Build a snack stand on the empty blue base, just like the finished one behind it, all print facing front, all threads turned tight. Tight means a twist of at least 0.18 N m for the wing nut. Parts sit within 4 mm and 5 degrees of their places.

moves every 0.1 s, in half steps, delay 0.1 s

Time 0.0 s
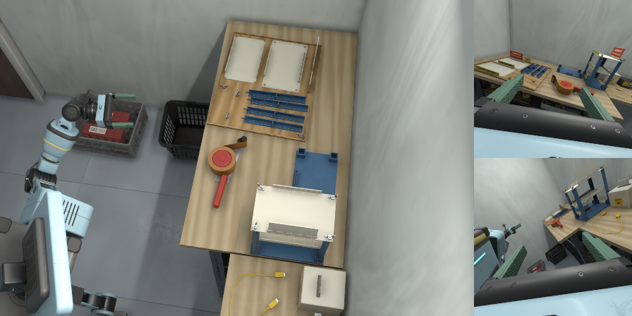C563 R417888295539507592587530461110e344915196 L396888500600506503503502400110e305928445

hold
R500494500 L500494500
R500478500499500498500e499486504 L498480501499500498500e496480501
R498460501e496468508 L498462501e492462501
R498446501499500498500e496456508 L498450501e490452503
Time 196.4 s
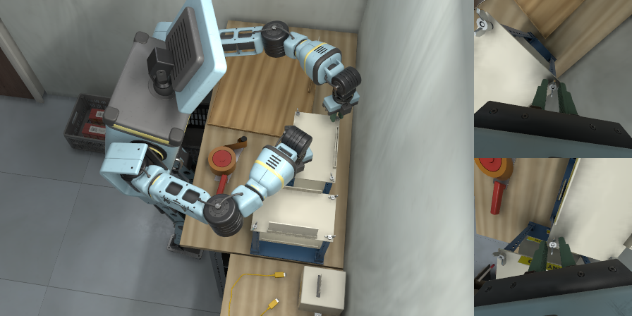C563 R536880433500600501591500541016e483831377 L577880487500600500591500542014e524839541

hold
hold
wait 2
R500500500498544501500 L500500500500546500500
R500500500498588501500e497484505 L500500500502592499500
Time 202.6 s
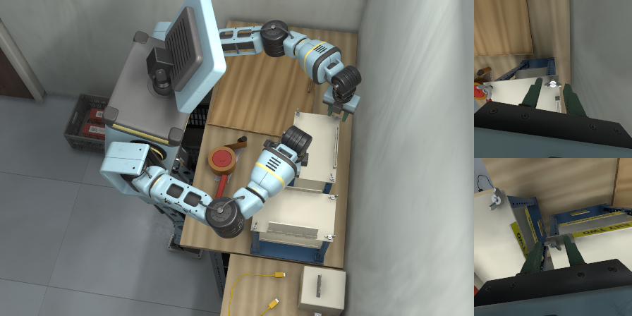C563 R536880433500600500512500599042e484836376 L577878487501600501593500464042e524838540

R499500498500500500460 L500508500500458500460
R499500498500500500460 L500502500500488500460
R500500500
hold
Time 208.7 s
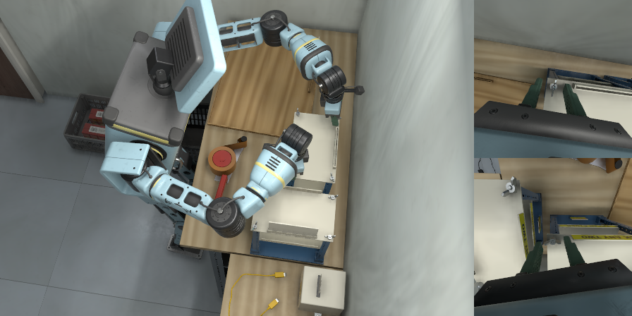C563 R536878433500600500479500598042e485836377 L577880487521598496480500402042e523838552

R500514500499436498460 L500500500500500500460
R500502500500476500460 L500498500500500500466
R500502500
hold
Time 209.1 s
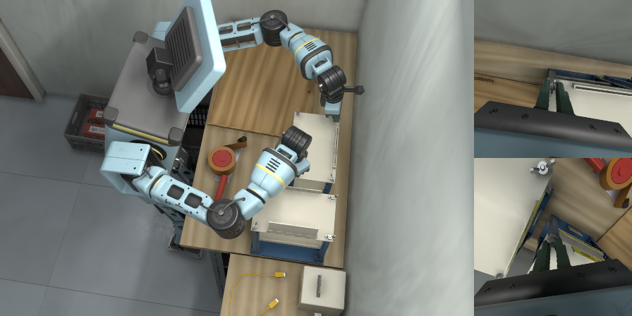C563 R536880433500600500443500582013e485838376 L577880487521598496480500402013e523838552

hold
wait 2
R500500500500546500500 L500502500498546494500
R500500500500590500500 L500502500497592490500
R501500502500604500500 L500502500498604492500
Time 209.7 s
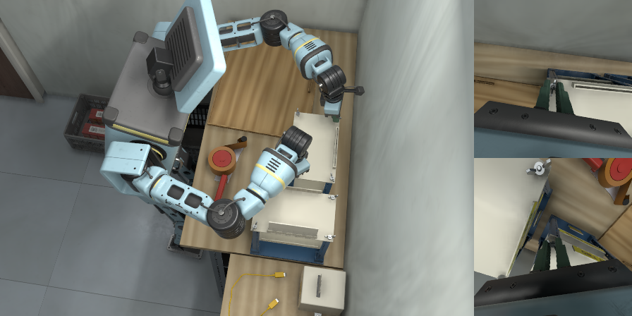C563 R536880433500600500455500589012e485838376 L577880487521597493467500406013e523839554

R501500502500600500500 L500502500499602498500
R500500500500596500500e496486499 L500504500508600504500
R500500500500596500500 L500504500516598505500
R500500500500598500500 L500504500522598503500
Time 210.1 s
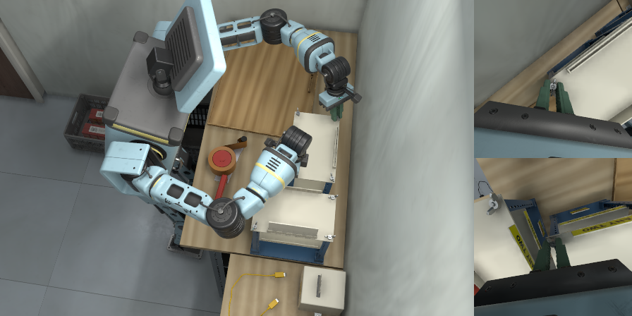C563 R536880433500600500528500596012e484836376 L577880487511597478411500455013e523842557

R500500500500602500500 L500504500523602501500
R500502500500604500500 L498504501524606496500
R500502500500606500500e496484499 L499504503525608492500
R500502500500608500500 L501504502520610491500
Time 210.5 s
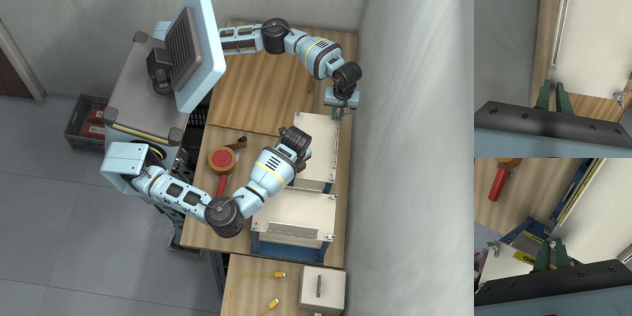C563 R536880433500600500586500551012e484834376 L577880487498600491404501529013e524840544

R500502500501608502500 L501504502511612494500
R500502500501608502500 L503504501503612497500
R501502502500608500500 L503504501502610499500
R501502502498608501500 L501504502502610499500
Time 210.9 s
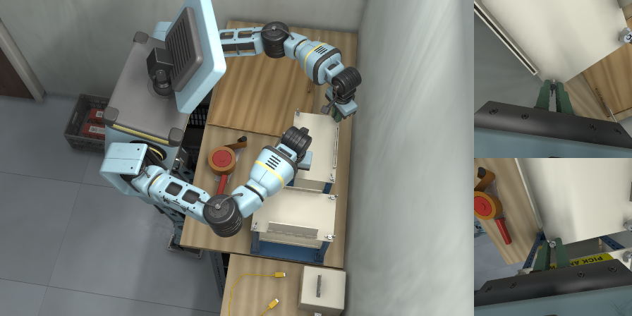C563 R536880433500600500596500473012e483831376 L577880487500600500457500590012e524840541

R500502500501610502500e497482505 L500504500502612499500
R500502500500610500500 L502504499502612499500
R500502500500608500500 L502504499502610499500
R501502502500608500500 L500504500502584499500
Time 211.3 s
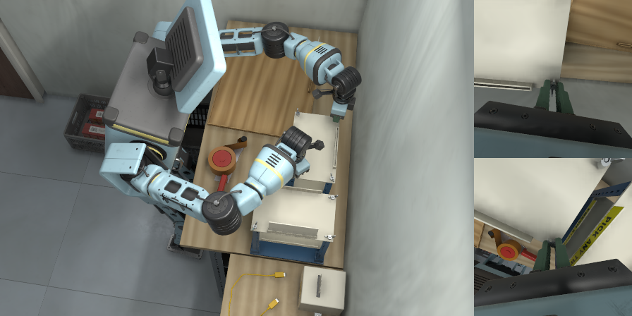C563 R536880433500600500547500412012e482828377 L577880487500600500537500593012e524840541

R500502500501608502500 L500504500502540499500
R500502500501610502500e496480508 L502504499502490499525
R502502499499610503500 L502504499500436500500
R502502499498608501500 L500500500500402500500
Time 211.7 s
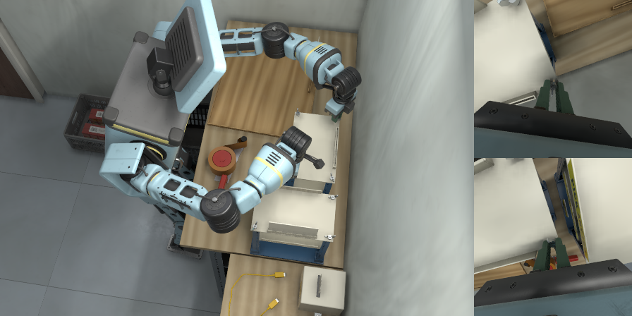C563 R536880433500600501468501405012e481825378 L577881487500600500565500576019e524840540

R500502500500608500500 L501496502500392500500
R500502500500608500500 L500490500500392500500
R500502500500610500500e494478508 L500486500498390501500
R500502500499610503500 L500482500498390501505
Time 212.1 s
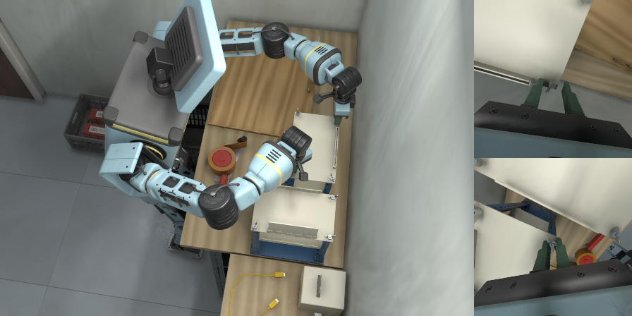C563 R536881433500600500409501458012e480821379 L577880487500600501494499600037e524840540

R500502500499610503500 L500482500495390504500
R500502500500588500500 L499484498492390507500
R500502500500546500500 L500494500485388511500
R500502500500494500526 L502498499480392509500e499498542
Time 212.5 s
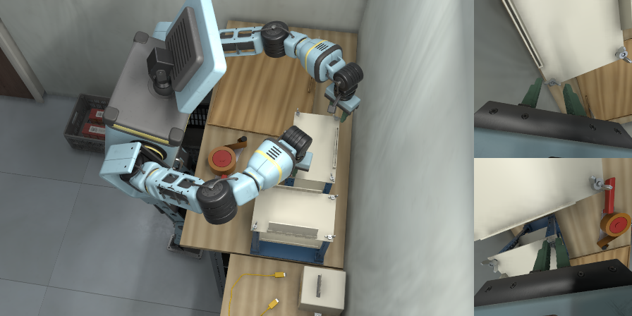C563 R536881433500600500405500532012e479817381 L577876487498600497423500564042e524838540

R500502500500442500500 L503502501477394506500
R500498500500410500500 L500498500477396501500
R500496500500402500500e504516492 L499500498481400500500
R500494500500404500500 L501500497485404499500e492490545
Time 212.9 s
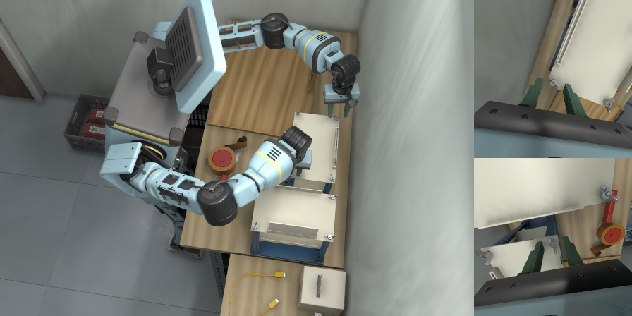C563 R536881433500600500400500500038e480819380 L577876487503598481401501489042e524839552

R500490500500402500500 L502500499491402499500
R500484500500400500504 L500498500497400499500
R499484498502400499500 L500502500500398500500
R501484497502398499500e501506496 L500500500498396501500
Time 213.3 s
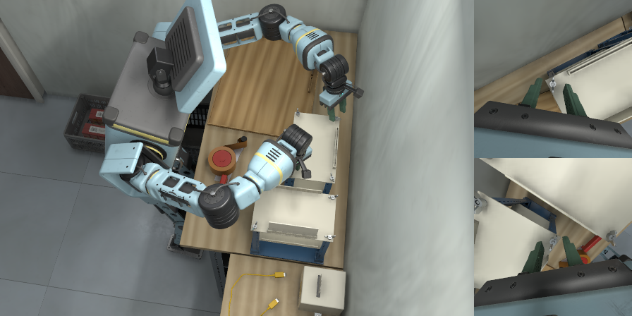C563 R536878433500600500426500433040e481822379 L577876487519597483434500425042e522836557

R502488499500396500500 L500500500499394504500
R501496502500394500500 L500502500499392511500
R500500500500392500500 L501500502497390516500
R499502498500392500500 L501502502494392519500
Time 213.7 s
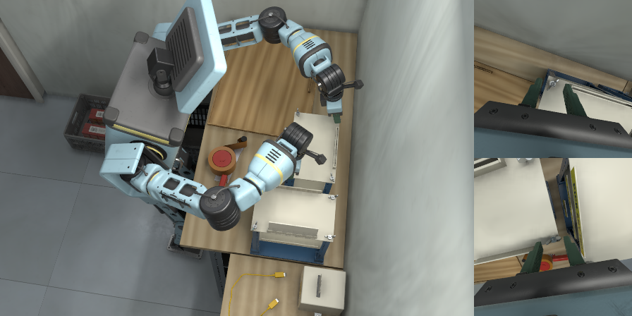C563 R536876433500600500494500400042e482824378 L577876487522597501507499400042e522833549

R500500500500390500500 L498508501488392521500
R501500502502390499500e504512499 L498516501485390518500
R501502502502392499500 L500522500485390513500
R500500500500392500500 L499522498487392506500
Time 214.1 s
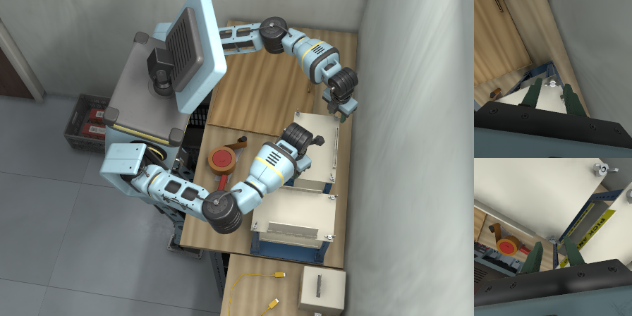C563 R536876433500600500569500427042e483828378 L577877487505600505577500437042e523834540

R500502500500390500500 L500520500492424502500
R500500500500392500500 L501506502496468501500
R498500501500392500500e501508497 L500500500
R500500500500392500500
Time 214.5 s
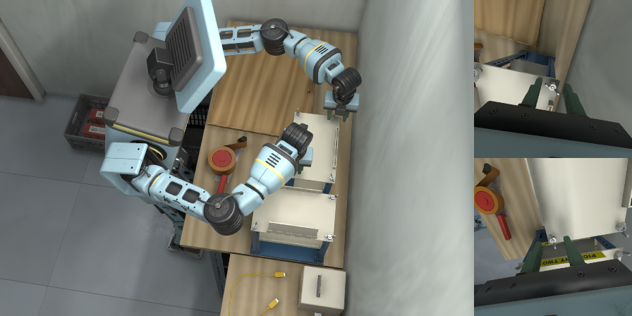C563 R536876433500600500600500499042e484831377 L577881487500600500599500486042e523836541

R500500500502392499500 L500500500500500500500
R500500500502392499500 L500498500
R500502500500390500500e502508499
R500502500500390500500
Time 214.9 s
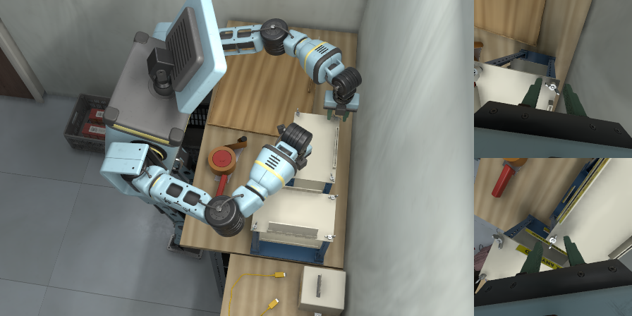C563 R536876433500600501569499572042e484834377 L577881487500600500599500487042e523836541

R500506500500390500500
R500514500500392500500
R500520500500392500500
R500522500500392500460e501514497 L500500500500500500460
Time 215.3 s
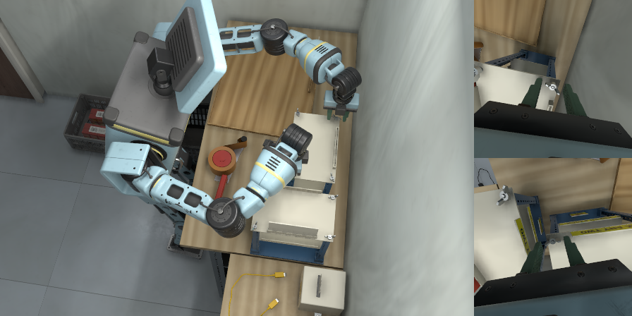C563 R536878433500600500495500600042e485837377 L577881487500600500599500487042e523836541

R500518500500424500460 L500500500500500500460
R500506500500468500465 L500500500500500500461
hold
R500502500500500500500
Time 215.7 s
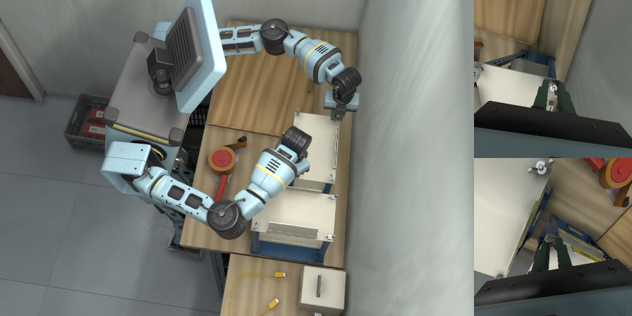C563 R536881433500600500444500583013e485839376 L577881487500600500599500487012e523836541

hold
hold
hold
R502502499500544500500 L500502500508548498500
R500502500500590500500 L500502500516596492500
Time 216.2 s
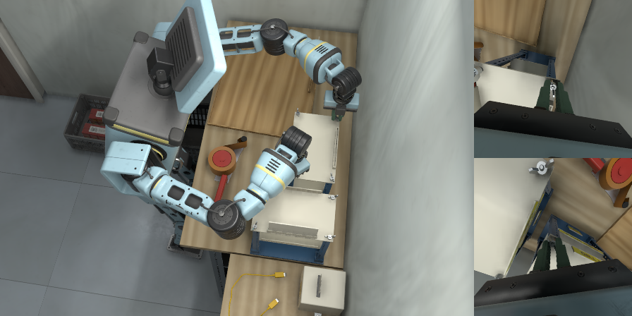C563 R536881433500600500447500585012e485839376 L577881487500600500598500483012e523836541

R500502500500608500500 L502500499519614487500
R500502500500610500500 L502500499518616486500
R500502500498610501500 L502500499514616485500
R500502500498610501500e496486501 L500500500508616485500
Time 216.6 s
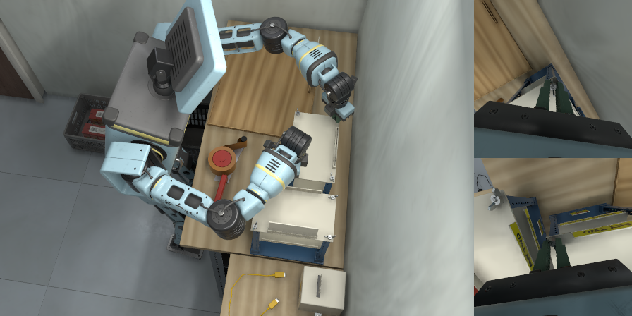C563 R536881433500600500522500597012e485838376 L577881487513599508552500415012e523835542

R500502500500610500500 L500500500501616485500
R501502502500608500500 L502500499500614487500
R501502502500604500500 L502500499499608492500
R500502500500598500500 L502500499501604496500
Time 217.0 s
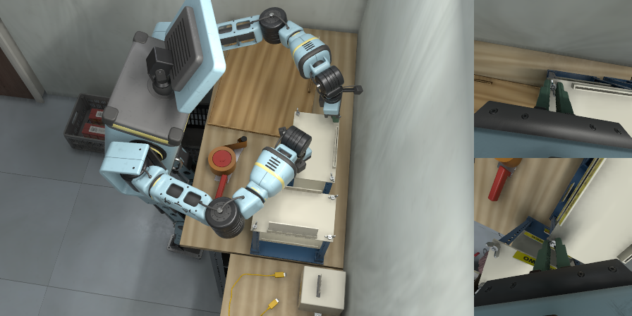C563 R536881433500600500586500551012e484836376 L577881487524597493470500405012e523836554

R500502500500594500500e496486499 L500500500503600501500
R500502500500592500500 L500500500508598504500
R500502500500592500500 L500500500513598506500
R500502500500592500500 L500502500516598505500
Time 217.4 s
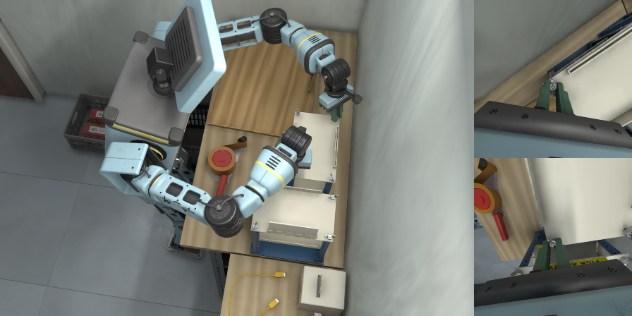C563 R536881433500600500599500483012e484833376 L577881487511598481413500451012e523840557

R500502500500594500500 L501502502520600504500
R500502500500598500500 L499502503525604498500
R500502500500602500500e496484501 L499502503523610494500
R500502500500604500500 L501502502518612492500
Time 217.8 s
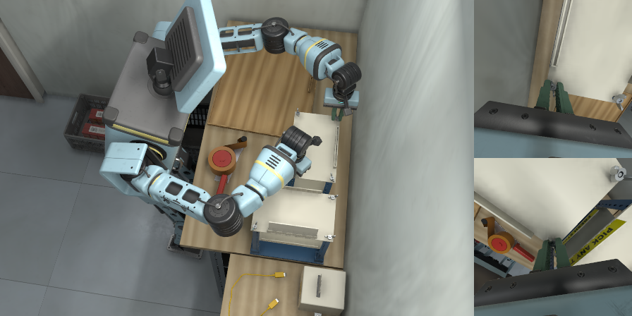C563 R536881433500600500563500423012e483832377 L577881487499600492403501525012e524840546

R501502502500606500500 L501502502513614494500
R501502502501608502500 L503500501507616496500
R500502500501610502500 L502500499503616497500
R500502500500610500500e495482504 L502500499502616499500
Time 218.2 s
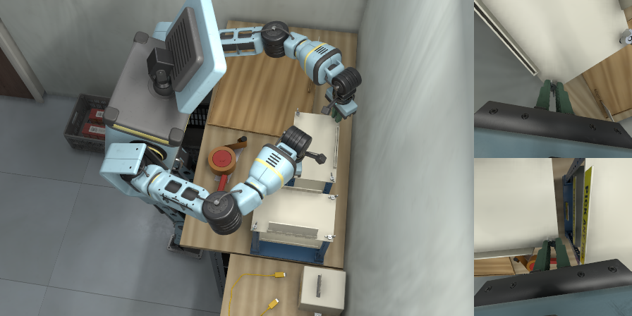C563 R536881433500600500489500401012e483828377 L577881487500600500455500589012e524839541

R500504500500608500500 L500500500502618499500
R500504500500608500500 L500502500500616500500
R500504500500610500500 L500502500500610500500
R502504499501610502500e494476508 L502502499502574499500
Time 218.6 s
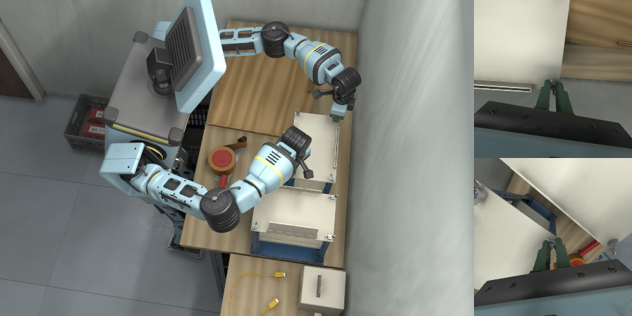C563 R536881433501600500420501440012e481825378 L577881487500600500538500592012e524840541

R501504497501608502500 L502500499500524500526
R499504498499608503500 L502500499500464500500
R500504500499604503500 L500500500500418500500
R500502500498570501500 L500498500500396500500
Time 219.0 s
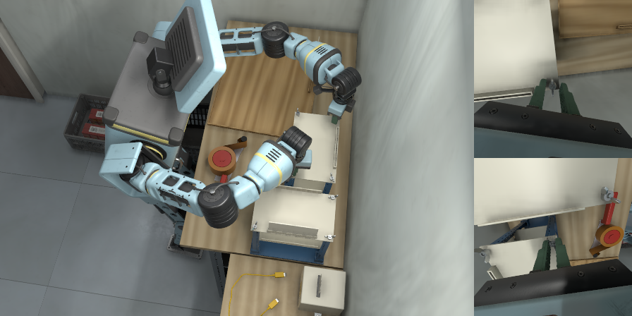C563 R536881433500600500401500516012e480820379 L577881487500600500540500592034e524840541

R499502498500522500526 L500494500498392501500e498488501
R499502498500464500500 L500488500498390501500
R500500500500418500500 L500482500498390501504
R500498500500398500500 L500482500494392506500
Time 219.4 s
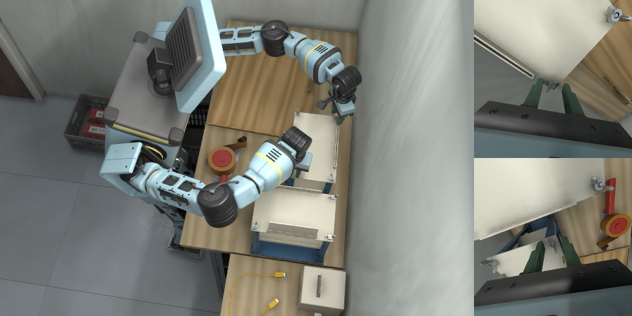C563 R536881433500600500401500516038e480819380 L577879487500600500461500592038e524838541

R500494500500394500500 L500484500487392513500
R500490500500394500500 L500490500482392514500
R501484502500394500504 L500496500477392512500
R500482500500398500500e499502498 L500500500477396506500
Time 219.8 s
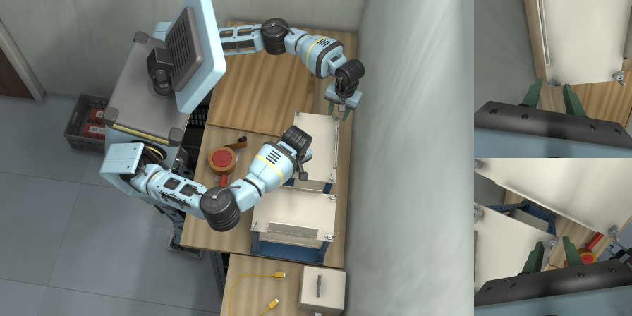C563 R536879433500600500419500442038e481824378 L577876487496599488407500536042e524837543

R500482500500402500500 L500500500477400501500
R500488500502404499500 L499500498483402499500
R500496500502404499500 L502500499491400499500e492486534
R501502497500404500500 L502500499498400501500
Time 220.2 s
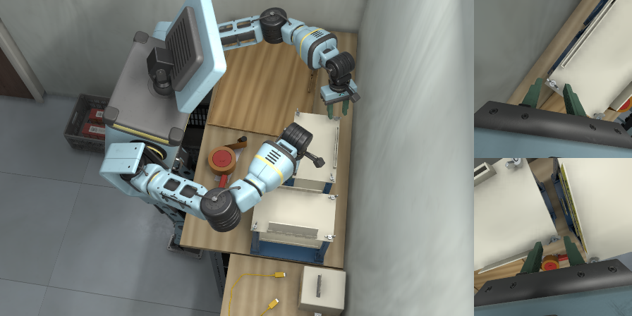C563 R536876433500600501479500402042e482825378 L577876487510597476408500462042e523839556

R499502498500402500500 L502498499498402501500
R500506500500402500500 L500502500499400503500
R501510502500400500500 L500500500502396508500
R501518502500396500500e503518495 L500500500502392514500
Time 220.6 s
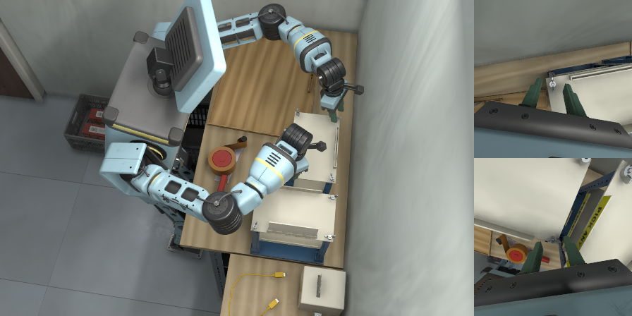C563 R536877433500600500550500413042e483829377 L577876487522597489458500409042e522835556

R500524500502392499500e503518495 L500502500501390515500
R499520498502410499500 L500500500499392515500
R500510500500450500500 L498500501494392519500
L498502501487392519500
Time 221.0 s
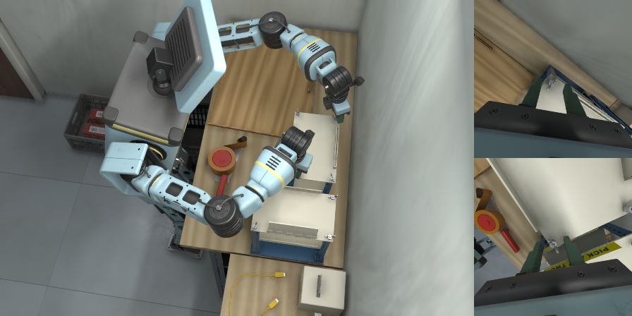C563 R536881433500600500594500465042e483833376 L577876487513599505537500407042e522832545

L501502502486392515500
L501504502487392511500
L500512500491392505500
L500518500496390501500
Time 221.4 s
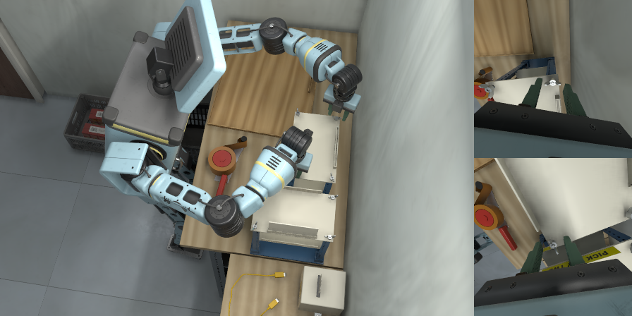C563 R536881433500600500595500467042e484833377 L577877487500600500593500463042e523834540

L500522500500392500500e501498504
R500500500500500500460 L500520500500408500460
R500500500500500500460 L500510500500450500460
R500498500500500500460 L500500500500484500461
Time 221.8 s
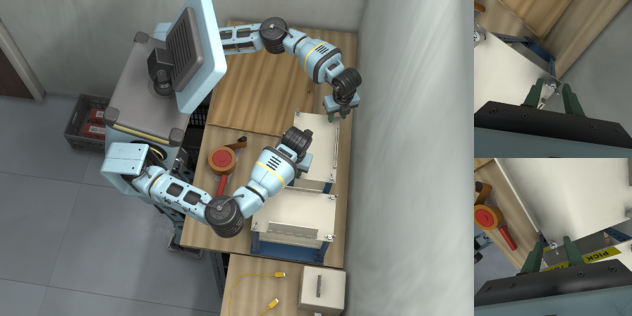C563 R536881433500600500594500467034e484834376 L577881487500600500594500533031e523834541

R500500500500500500500
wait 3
R500502500
hold
hold
R500502500500544500500 L499500498500546500500
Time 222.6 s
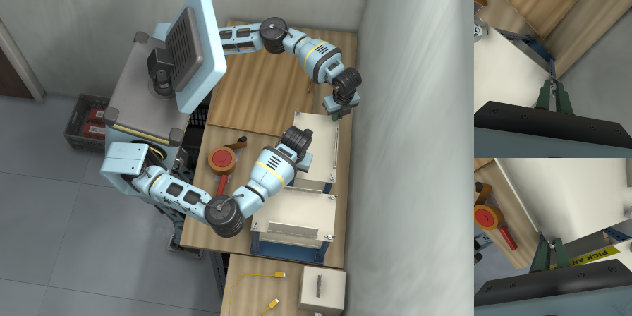C563 R536881433500600500594500467012e484833376 L577881487500600501594500535012e523834541

R500502500500590500500 L500500500502592499500
R500502500500606500500e494484500 L500500500508608499500
R500502500500608500500 L500500500516608497500
R500502500500608500500 L500500500520608491500
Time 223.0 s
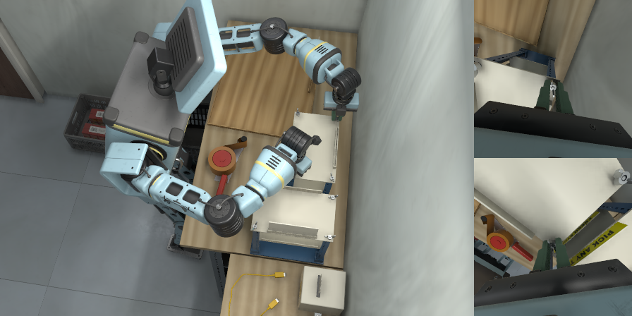C563 R536881433500600500566500425012e483832377 L577881487501600502599500483012e523835540

R500502500500608500500 L500500500519608487500
R500502500500608500500 L502500499514608485500
R500502500498606501500 L502500499510608486500
R500502500499608503500e496480506 L502500499506608485500
